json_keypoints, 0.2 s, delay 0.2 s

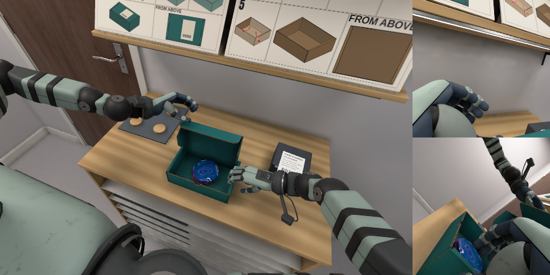R 396 -239 87, 1 48 -88, 3 88 48, 36, tips 12 15 105, 17 64 106, 4 64 105, -10 65 102. L 492 -46 235, 9 -90 -43, -99 -1 -17, 36, tips 13 -15 104, 17 -64 105, 4 -64 105, -10 -64 102. Base. Camera 80 -249 645, 62 23 -75, 37 -93 2
{"right": {"points": [394.0, -295.8, 192.4, 394.6, -263.0, 73.6, 396.5, -214.2, 100.1], "thumb": [12.2, 15.5, 104.7], "index": [17.3, 63.7, 105.5], "middle": [3.5, 63.7, 105.4], "ring": [-10.3, 64.5, 102.1]}, "left": {"points": [481.9, 62.4, 285.7, 464.4, -46.1, 229.9, 520.0, -45.3, 239.4], "thumb": [12.7, -14.7, 104.3], "index": [17.4, -63.5, 105.2], "middle": [3.6, -63.8, 105.3], "ring": [-10.4, -64.5, 101.9]}, "base": [0.0, 0.0, 0.000]}

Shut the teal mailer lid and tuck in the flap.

{"right": {"points": [398.9, -304.8, 159.3, 398.7, -269.4, 41.3, 398.9, -221.0, 69.0], "thumb": [12.3, 15.3, 104.7], "index": [17.3, 63.0, 105.6], "ring": [-10.3, 64.0, 102.1]}, "left": {"points": [481.6, 62.3, 285.5, 464.0, -46.3, 229.8, 519.5, -45.5, 239.2], "thumb": [12.8, -14.7, 104.2], "middle": [3.5, -63.7, 105.3], "ring": [-10.5, -65.1, 101.8]}, "base": [0.1, -0.2, 0.000]}
